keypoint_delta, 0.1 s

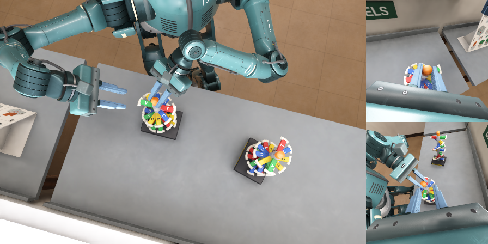R -155 676 202, 72 69 1, 0 2 -100, 30. L -76 790 231, -50 70 -51, -71 0 70, 23. Base. Camera 1110, 1 98 20, 100 -1 0

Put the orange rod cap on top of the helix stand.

L500505500516500484484500516 B500500500
